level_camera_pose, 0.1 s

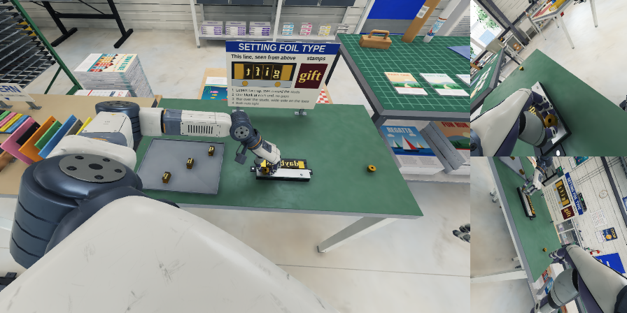R 523 440 57, 34 91 25, -41 -10 91, 96, tips 15 -12 123, 21 106 124, 4 106 125, -13 107 122, -28 104 102. L 113 598 376, -1 100 0, -98 -1 17, 18, tips 14 -30 124, 24 -62 126, 6 -63 125, -10 -43 56, -22 -41 51. Base. Head 37 54. Camera 648, 0 81 59, 100 0 0
R631610264534591525459490591096t500500500i500500500m500500500r500500500l500500500 L528650344499600500402499517018t500500500i500500500m500500500r500500500l500500500 B500500500 E500500

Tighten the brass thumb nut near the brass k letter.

L528650344500600500417500556003t502480494i498510497m500511495r499499500 E501499
